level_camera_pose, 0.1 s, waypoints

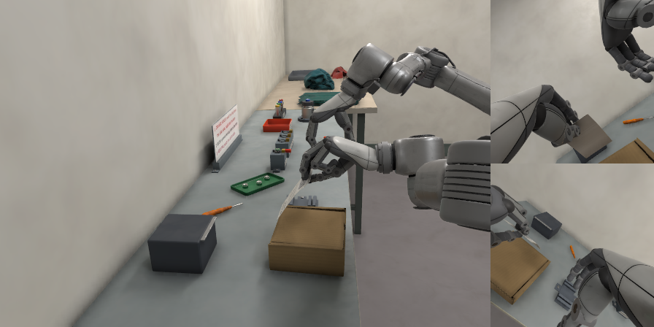R 195 319 973, 5 100 -1, -98 5 17, 62, tips 9 -6 133, 25 77 135, 5 69 133, -11 78 131. L 120 324 814, -72 67 18, 65 74 -17, 0, tips 18 -44 133, 25 -56 135, 6 -57 134, -11 -46 60. Base. Camera 509, -2 33 94, 100 7 0
R549580493505600499402505517062t500500500i500500500m500500500r500500500 L530581453428567518565574483000t500500500i500500500m500500500r500500500 B500500500

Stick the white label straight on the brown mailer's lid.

Rt500500499 Lt495492497i499506497m500503498r500500501 B499500500
